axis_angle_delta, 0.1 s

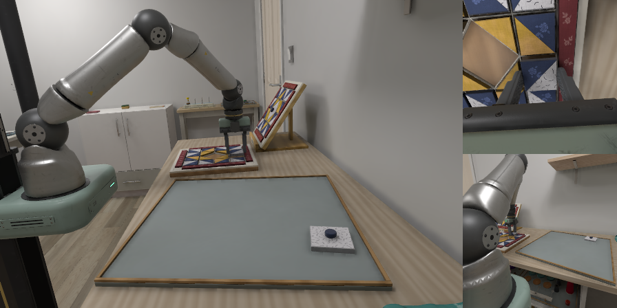R 547 302 47, 0 0 -100, 100 0 0, 51. Base. Camera 502 -781 337, 2 96 -27, 100 -4 -7

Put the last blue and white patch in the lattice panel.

position: 0.0 0.0 -0.5; gripper: 4.9
base: 0.0 0.0 0.0
